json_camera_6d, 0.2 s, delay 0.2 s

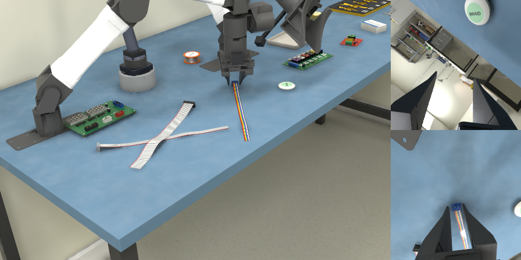R 104 -133 1354, 5 86 51, 100 -6 0, 28. L 290 -214 1289, 46 73 -51, 67 9 74, 75. Camera 563, -6 -87 -49
{"right": {"position": [0.104, -0.133, 1.354], "rotation": [-0.030, -0.506, 0.862, 0.998, -0.060, 0.000], "gripper": 0.028}, "left": {"position": [0.290, -0.214, 1.289], "rotation": [-0.583, 0.675, 0.451, 0.672, 0.089, 0.736], "gripper": 0.075}}

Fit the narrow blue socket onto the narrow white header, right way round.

{"right": {"position": [0.105, -0.136, 1.352], "rotation": [-0.031, -0.502, 0.864, 0.998, -0.066, -0.003], "gripper": 0.028}, "left": {"position": [0.290, -0.214, 1.289], "rotation": [-0.583, 0.675, 0.451, 0.672, 0.089, 0.736], "gripper": 0.075}}
